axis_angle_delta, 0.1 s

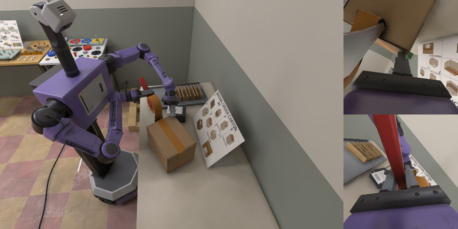R 352 212 290, 77 63 -10, 43 -41 80, 26. L 524 154 193, 36 -79 -50, 77 56 -32, 0. Base. Camera 708 -557 961, -18 67 -72, 96 27 1

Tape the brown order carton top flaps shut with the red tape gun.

right position: 0.4 -0.2 -2.0; rotation: -0.69 -0.69 -0.21 1.8; gripper: 0.0
left position: 0.0 -0.1 -0.5; rotation: 0.59 0.79 -0.18 0.8
base: 0.0 0.0 0.0
